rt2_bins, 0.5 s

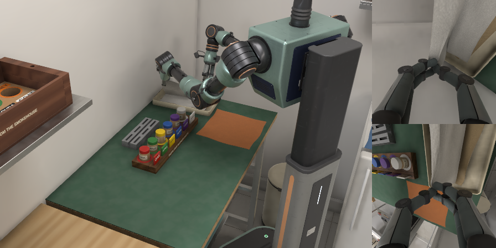R 580 -27 140, -22 36 -91, 49 -76 -42, 0, tips 0 -4 142, 12 6 145, -12 4 145. L 743 91 124, 59 -39 -71, -46 55 -69, 0, tips 0 6 142, 12 -2 144, -12 -5 145. Base. Camera -898 1148 1106, 68 -49 -54, -58 -82 2

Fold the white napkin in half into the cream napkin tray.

0 131 124 128 126 128 128 255 128 128 128 128 128 128 128 128 128 130 124 128 129 131 124 255 128 128 128 128 128 128 128 128 128 128 128 128
